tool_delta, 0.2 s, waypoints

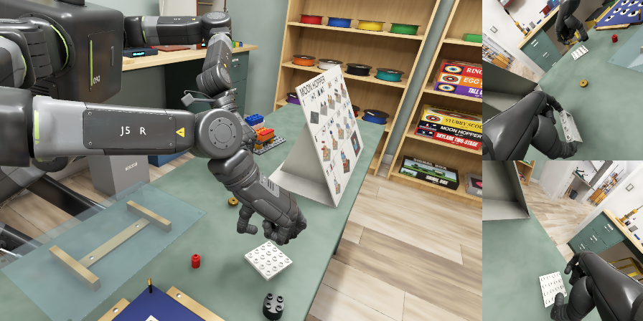R 76 360 371, 0 100 0, 99 0 -10, 24, tips 16 20 107, 16 74 107, 6 44 74, -10 40 66, -22 39 60. L 11 373 645, 0 100 0, -74 0 68, 40, tips 15 -7 124, 15 -81 125, 7 -43 71, -10 -40 63, -21 -39 57. Base. Camera 1173, 4 49 87, 100 -8 0

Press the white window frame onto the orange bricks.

R500500500500500500501t500500500i500500500m500500500r500500500l501500499 L498501487500500499485t501488500i501512499m500500497r500500498l501500498
